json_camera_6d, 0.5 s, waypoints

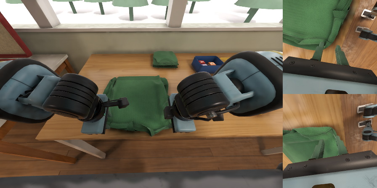R 117 103 372, 0 48 87, 1 87 -48, 34. L -132 106 368, 0 48 88, 3 88 -48, 35. Base. Head -1 50. Camera 424, 0 -65 -76
{"right": {"position": [0.117, 0.103, 0.372], "rotation": [1.000, -0.006, 0.007, 0.009, 0.875, -0.485], "gripper": 0.034}, "left": {"position": [-0.132, 0.106, 0.368], "rotation": [1.000, -0.020, 0.016, 0.025, 0.878, -0.478], "gripper": 0.035}, "base": [0.000, 0.000, 0.000], "head": [-0.024, 0.866]}

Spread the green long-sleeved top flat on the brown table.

{"right": {"position": [0.129, 0.042, 0.406], "rotation": [1.000, -0.006, 0.008, 0.009, 0.832, -0.555], "gripper": 0.037}, "left": {"position": [-0.149, 0.044, 0.404], "rotation": [1.000, -0.023, 0.013, 0.026, 0.834, -0.551], "gripper": 0.038}, "base": [0.000, 0.000, 0.000], "head": [-0.024, 0.866]}
